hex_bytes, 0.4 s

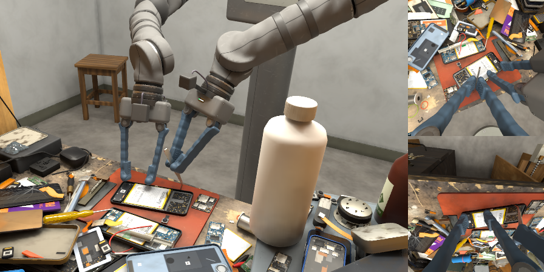R -116 420 601, -7 91 -42, 99 0 -17, 36. L -35 376 582, -44 82 -36, -61 2 79, 1. Camera 455, 3 47 88, 100 -6 0

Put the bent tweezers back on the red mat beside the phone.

84077255866E9647A7BBD7CA8AD7028138F9961FF6
